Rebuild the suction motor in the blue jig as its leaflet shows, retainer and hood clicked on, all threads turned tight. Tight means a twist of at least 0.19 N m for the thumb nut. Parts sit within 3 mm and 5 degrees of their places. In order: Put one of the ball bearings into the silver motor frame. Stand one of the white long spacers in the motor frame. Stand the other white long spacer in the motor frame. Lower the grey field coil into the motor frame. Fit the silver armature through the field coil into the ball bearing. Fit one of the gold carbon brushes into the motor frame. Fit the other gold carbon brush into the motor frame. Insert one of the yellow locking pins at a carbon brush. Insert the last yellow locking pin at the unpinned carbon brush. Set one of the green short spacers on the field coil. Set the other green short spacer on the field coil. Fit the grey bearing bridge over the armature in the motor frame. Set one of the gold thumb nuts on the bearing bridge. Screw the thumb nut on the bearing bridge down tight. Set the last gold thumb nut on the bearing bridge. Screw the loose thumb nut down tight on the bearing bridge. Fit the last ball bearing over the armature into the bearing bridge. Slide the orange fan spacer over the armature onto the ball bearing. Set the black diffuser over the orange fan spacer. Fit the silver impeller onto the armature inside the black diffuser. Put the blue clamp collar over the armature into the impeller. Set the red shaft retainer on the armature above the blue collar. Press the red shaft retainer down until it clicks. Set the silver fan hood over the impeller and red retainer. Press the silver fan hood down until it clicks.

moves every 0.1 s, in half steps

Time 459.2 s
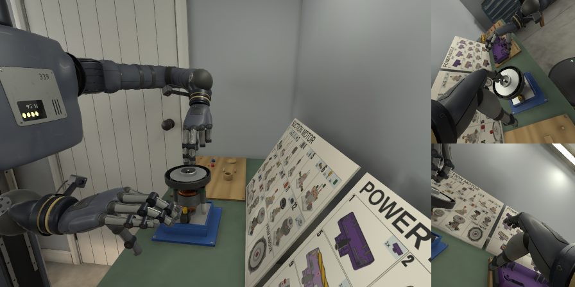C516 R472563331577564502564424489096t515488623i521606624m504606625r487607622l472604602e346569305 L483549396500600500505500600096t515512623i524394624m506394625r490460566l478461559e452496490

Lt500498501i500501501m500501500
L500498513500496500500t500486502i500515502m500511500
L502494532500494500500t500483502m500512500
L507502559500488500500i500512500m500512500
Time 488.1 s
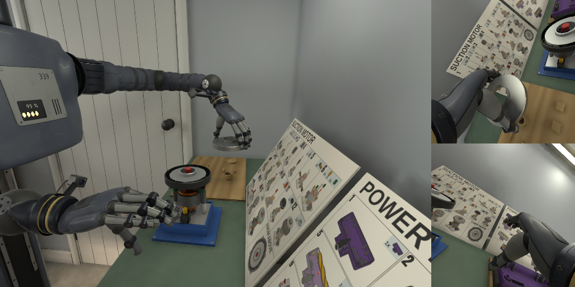C516 R472562331577564502564424489096t515488623i521606624m504606625r487607622l472604602e346568305 L508552429500600501436499577096t515520619i522386620m504386622r487389619l472396602e435499501

L427484415499522502500t498490503m501508502r501505502
L435488408499520502500
L443490404499520502500
L448488401500520500500
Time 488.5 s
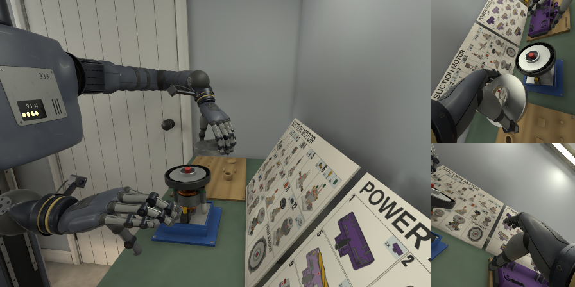C516 R472563331577564502564424489096t515488623i521606624m504606625r487607622l472604602e346568305 L494549410500600501448499585096t515521619i522386620m504386622r488389619l472396602e439499499

L451488398500518500500e559496460
L451490398499516502500e564494451
L451494400499514502500r500506502e564496448
L453498407500512500500
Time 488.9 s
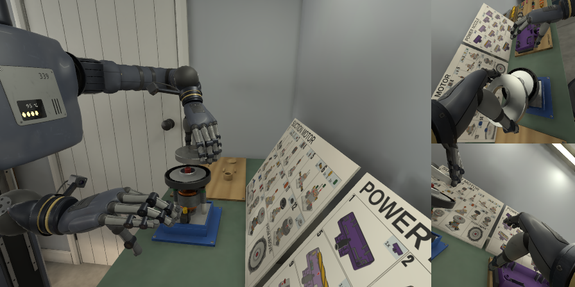C516 R472563331577564502564424489096t515488623i521606624m504606625r487607622l472604602e345568306 L484547389500600501458499591096t515521619i522386620m504386622r488389619l472396602e452498489

L465506429500510500500
L476512450
L489512476
L495504493
